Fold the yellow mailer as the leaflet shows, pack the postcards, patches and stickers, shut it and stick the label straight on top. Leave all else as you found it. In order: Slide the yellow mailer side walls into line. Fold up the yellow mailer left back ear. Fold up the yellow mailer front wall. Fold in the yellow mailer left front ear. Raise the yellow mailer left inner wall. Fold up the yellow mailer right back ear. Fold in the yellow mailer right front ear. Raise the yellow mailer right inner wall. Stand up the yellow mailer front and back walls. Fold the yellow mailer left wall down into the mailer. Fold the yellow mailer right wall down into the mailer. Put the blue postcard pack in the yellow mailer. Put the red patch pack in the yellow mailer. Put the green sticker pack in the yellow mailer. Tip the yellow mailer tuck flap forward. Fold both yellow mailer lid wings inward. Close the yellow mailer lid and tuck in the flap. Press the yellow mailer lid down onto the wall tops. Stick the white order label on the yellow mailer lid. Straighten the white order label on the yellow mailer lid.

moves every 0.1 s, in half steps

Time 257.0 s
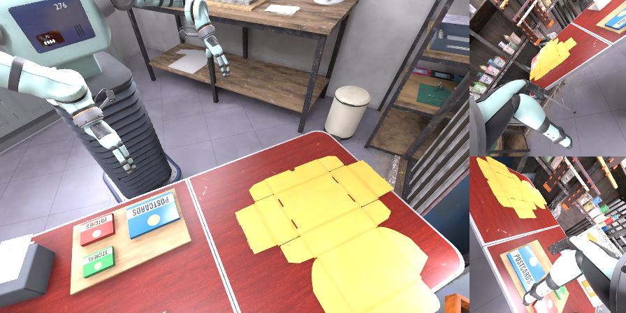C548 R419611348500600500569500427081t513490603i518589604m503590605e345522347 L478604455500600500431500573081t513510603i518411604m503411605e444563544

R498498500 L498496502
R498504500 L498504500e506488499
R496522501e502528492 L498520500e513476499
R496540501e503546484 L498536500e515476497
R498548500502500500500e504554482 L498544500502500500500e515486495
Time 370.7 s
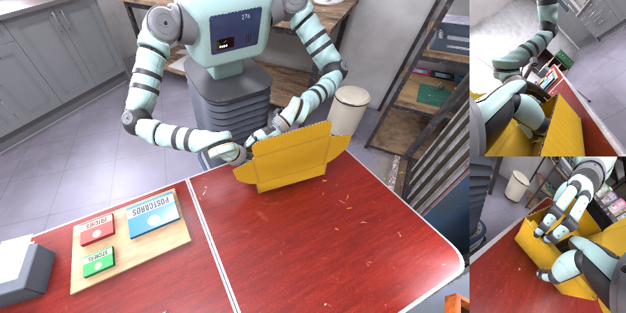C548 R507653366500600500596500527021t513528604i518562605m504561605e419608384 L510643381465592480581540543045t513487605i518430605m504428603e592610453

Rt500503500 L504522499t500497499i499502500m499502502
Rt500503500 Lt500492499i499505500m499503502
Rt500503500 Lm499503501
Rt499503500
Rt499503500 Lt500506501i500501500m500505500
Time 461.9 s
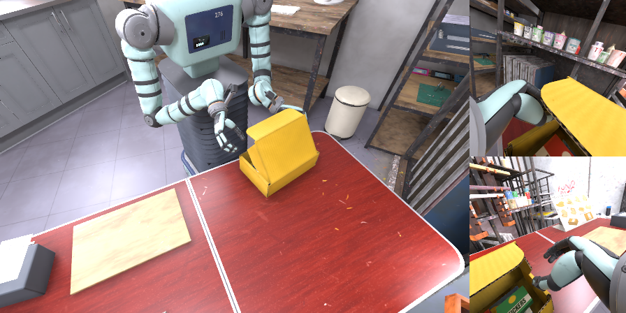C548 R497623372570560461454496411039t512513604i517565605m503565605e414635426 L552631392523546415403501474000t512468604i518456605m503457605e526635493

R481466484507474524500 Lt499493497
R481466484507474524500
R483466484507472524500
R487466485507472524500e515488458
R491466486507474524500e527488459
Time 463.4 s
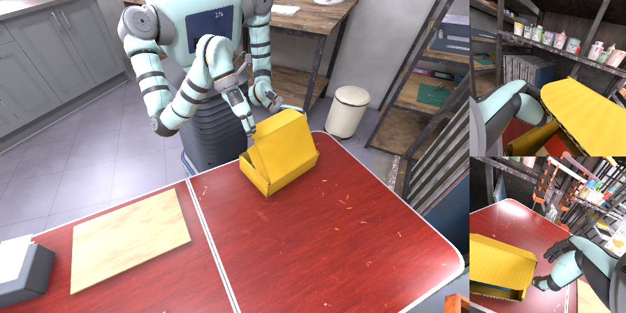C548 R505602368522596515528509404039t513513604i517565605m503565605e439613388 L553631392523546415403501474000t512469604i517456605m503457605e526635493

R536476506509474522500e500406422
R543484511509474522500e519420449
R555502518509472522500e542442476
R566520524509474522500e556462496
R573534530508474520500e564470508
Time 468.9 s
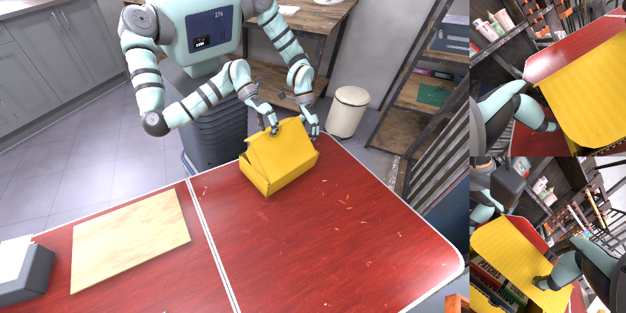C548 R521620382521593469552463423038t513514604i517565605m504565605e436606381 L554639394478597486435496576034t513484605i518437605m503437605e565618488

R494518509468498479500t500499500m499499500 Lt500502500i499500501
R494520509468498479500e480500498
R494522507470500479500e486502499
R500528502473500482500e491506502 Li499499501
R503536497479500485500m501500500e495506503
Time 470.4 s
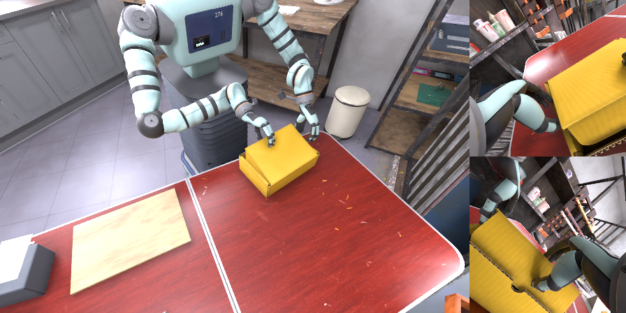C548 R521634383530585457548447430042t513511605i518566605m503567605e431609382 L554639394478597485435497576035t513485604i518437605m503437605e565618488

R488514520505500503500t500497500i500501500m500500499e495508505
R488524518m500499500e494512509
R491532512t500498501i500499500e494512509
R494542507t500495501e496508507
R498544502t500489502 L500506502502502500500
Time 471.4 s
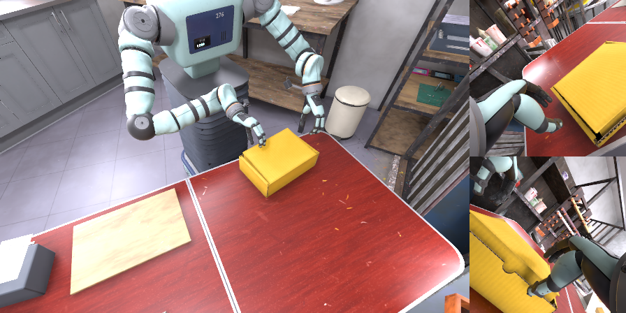C548 R513633382531584455547445431053t512500605i518566606m503566605e423608380 L558632397481598491449498586035t513484604i518436606m503437605e572613490

R445474462482500490500t500509500m500503500e441466477 L514482519500534492500
R447478460484500490500t500512500e441464481 L517486516502532492500
R448478458484502490500e442462484 L519488514502534492500
R445480460484502490500e443460488 L519488516502534492500
R447480460484500490500t500501500e445462490 L517486518502534492500
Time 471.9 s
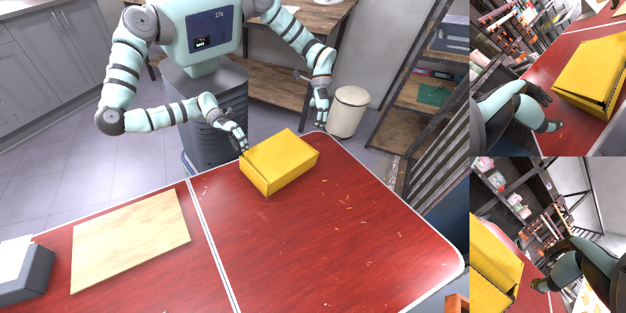C548 R498626369540571442540429442047t512509604i518569606m503569605e407598375 L563628402488599498482500598035t513485604i518437606m503437605e578606495

R452480465486500491500e450464493 L517484518502534492500
R459484471488500491500e462470498 L515486516500530492500
R477490483 L510492510501518496500
hold
hold
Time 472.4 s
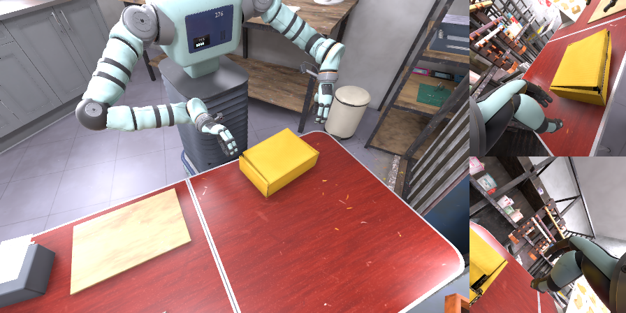C548 R491624363544565437537424447046t512510605i518569606m503569605e398591374 L566626405491600500500500600035t513485604i518437606m503437605e582602498

R500498502
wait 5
L498498502
hold
hold
R510504512507500506500t500503500i500497500m500497500 L483502503491490496500t500502500i500498500m500497500
R520510523516500510500i500498500m500499500 L467506503482478490500
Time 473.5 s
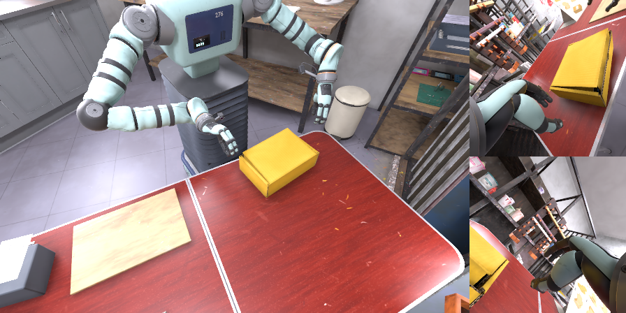C548 R492624364542567439538425445046t513510605i518568606m503568605e399592374 L565626405493600497497502600036t513485604i518437606m503436606e581604499

R522512529518500512500t501509499i500495499m500497499 L460508504480474490500t500502500
R522514529520500512500t500501500i500499500m500499500 L460508504480474490500
R523514527520500512500t500507499i500495499m500497499e533514497 L460508504478474489500
R523514525520500512500t500498500i500501500m500500501e535514497 L460508504477474491500
R521520525518500512500t500498500e533518501 L460508504477474491500
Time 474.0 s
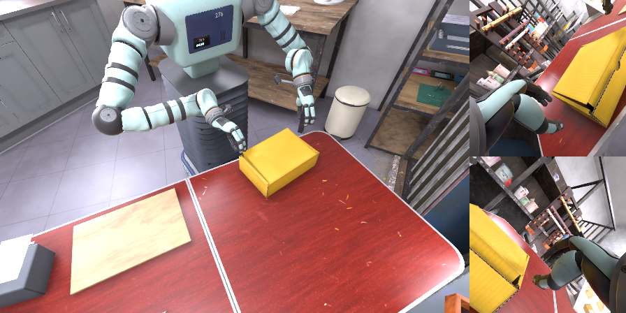C548 R498629372534580451545440434035t513516604i518563605m503565605e407597374 L556629404504598479476521595040t513487604i518435606m503434606e569617502

R519524525516500512500e530518504 L461506502480474490500
R511526517511500506500e519514506 L461506502480472490500
R503530507e507508506 L460510504478472489500
R500528502 L460514504478474487500
R500522500 L465518503480476490500
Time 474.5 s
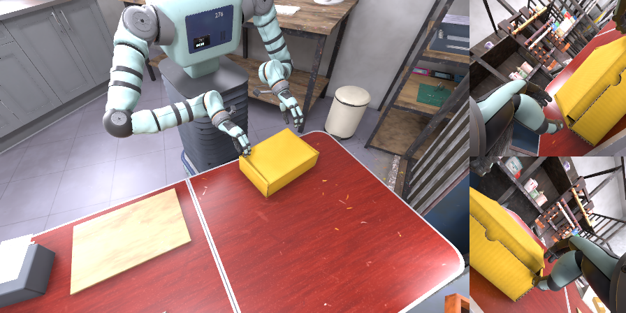C548 R501637376529586459549450429040t513514604i518566605m503566606e411601376 L546632404521591464456542580040t513487604i518435606m503434606e550629503

R500518502 L477530501487484493500
R500516502 L489538502
R500514502 L498538502
R500512500 L502532502498500500500
R500510500 L502524502e507496504
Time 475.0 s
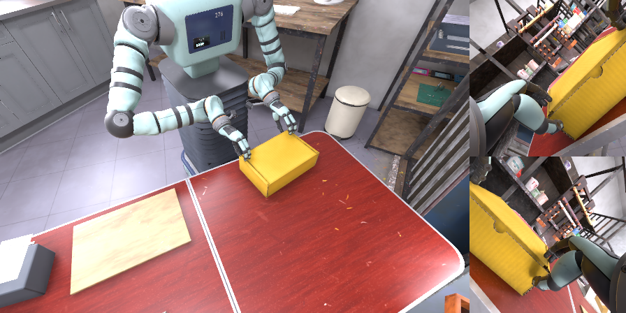C548 R501642376529586458549449429040t513513604i518566605m503566605e411603377 L542641404529587459451550571040t513487604i518435606m503434606e545632506

R500512500 L500518500e508498500
R500516500502500502500m500498500 L500520500502500500500m500501500e504500499
R500518498i500499500 L502522498m500503500
Rm501495500 L505522497i500502499
Rm501493501 Lm501508501
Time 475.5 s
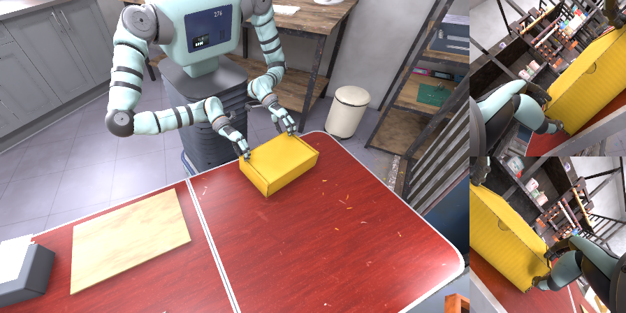C548 R500643377529585457548448430042t513513604i518566605m503571604e411603378 L541643405530585457452552570044t513487604i518432606m503428604e546631507

Ri500499501m501492501 Li500503499
Rm500491501 Lm501511502
R503514495m500490501 L505516495i500504500m500512502
Ri500499500m500489501 Lm500513502
Rm500489501 Lm500513501
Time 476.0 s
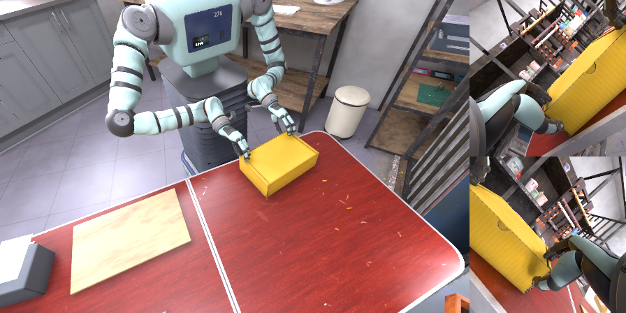C548 R501643376530585457548448430042t513513604i518565606m504570605e411603378 L541643405531585457452553570042t513487604i518435605m504429605e546631507

Rm500488500 Lm500514500
Rm500487500 Lm500515500
Ri500500499 Lm500516499
Rm500486499 Lm500516499
Li500500501m500517499
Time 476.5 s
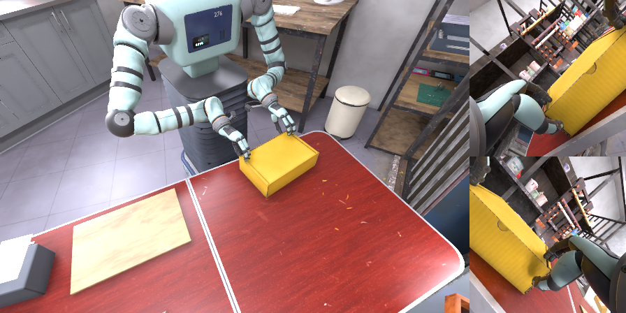C548 R501643376530585457548447430041t513513604i518565605m503569606e411603378 L541643405531585457452553570042t513487604i518436605m503430606e546631507

Ri500501500m500485499 Lm500518498
R501512494 L505518495
R501506494 L507510495i500499500m500519498
R501500494m501485498 L507502495m501519497
R501494496e501490494 L505498495m501518497
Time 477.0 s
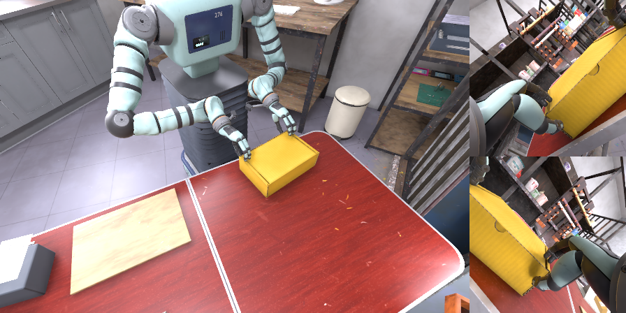C548 R501642375529586457549449429039t513513604i518566605m504564606e411603377 L542642404530585458452552571039t513487604i518435606m504435606e546632507

R500480500e502486492 L502486498
R499456506m500490497e498486491 L497462503m500513496
R493444503498500498500m500502499e493484492 L503448507505504503500m500507497
R487460495493500494500m499510501e487484493 L520460504513514507500m500491501
R484476488489500494500m499511501e482484496 L533476501519524508500m500486503
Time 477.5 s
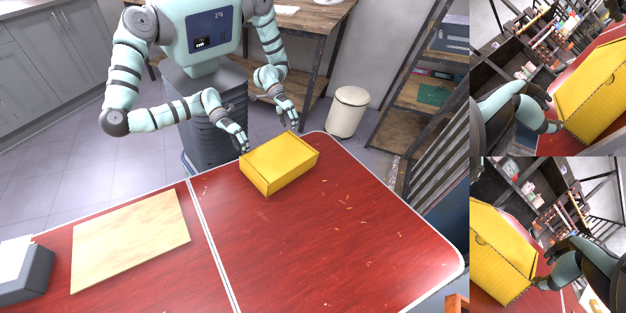C548 R499632374531584456548446431037t513513604i518566605m504560604e410599375 L544634404523590462455544578035t513487604i518435606m504444604e549631504

R485484484487500493500m500508501e482486498 L539484498520526510500
R485484483488500491500 L541484499522526511500m500493501
R483484484488500491500 L539484500522528511500
R483484484488500491500 L537484500522528511500
R483484484485500493500 L537484500522526511500
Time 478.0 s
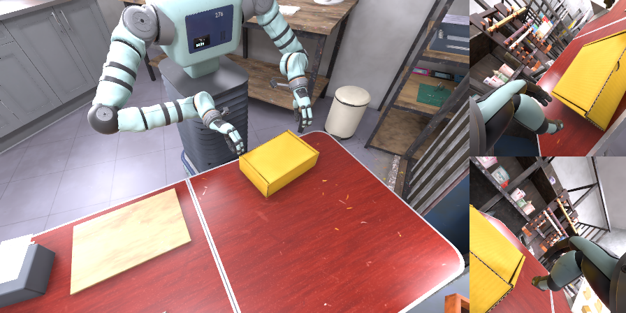C548 R496629370537577447543436437040t513513604i518566605m504566605e404596374 L554631404508597476472525593040t513487604i518435606m504435605e567619503

R483484484485500493500 L537484500520526510500
R483484484488502491500 L537484500520526510500
R483484484488502491500 L539484498522526511500
R483486484488500491500e489484496 L537484498522526511500
R486488487489500494500 L531486498518522510500
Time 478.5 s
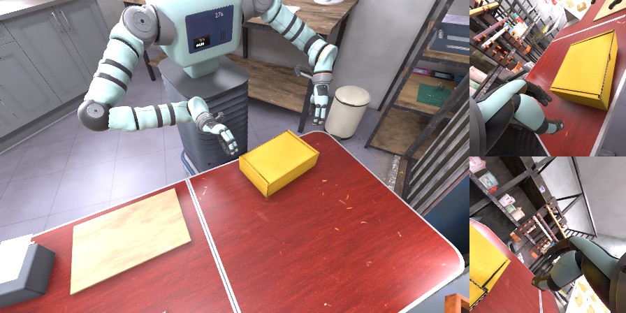C548 R491624364543566438537425446040t513513604i518566605m504566605e399592374 L565627404493600498497502600040t513487604i518435606m504434605e581604499

L516490501509512506500
R498496500
hold
hold
hold
hold
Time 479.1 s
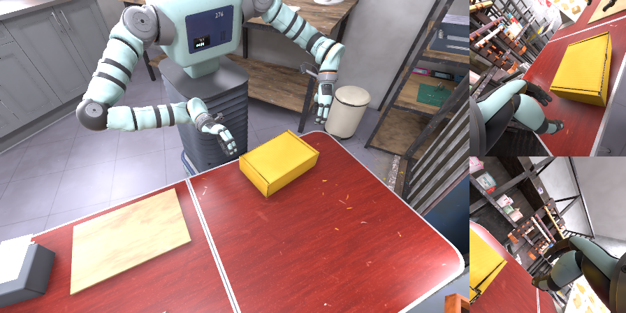C548 R491623363543564437536424447040t513513604i518566605m504566605e398592374 L566626405491600500500500600040t513487604i518435606m504434605e582601498

B499493500
B497478500
L492496498 B495464500
B494458500
B494461500
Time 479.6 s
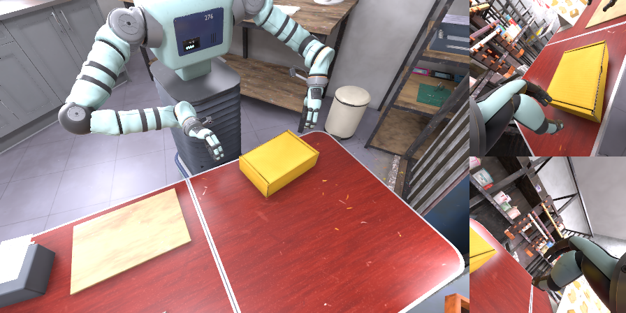C548 R481623359543565437536424447040t513513604i518566605m504566605e385591368 L556626400491600500500500600040t513487604i518435606m504434605e570601491

B496472500
B498488500
hold
hold
hold
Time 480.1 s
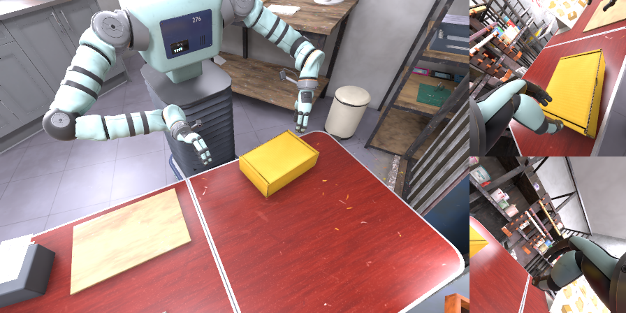C548 R473623355543565437537424447040t513513604i518566605m504566605e380592365 L548626396491600500500500600040t513487604i518435606m504434605e564601489

hold
hold
hold
hold
hold
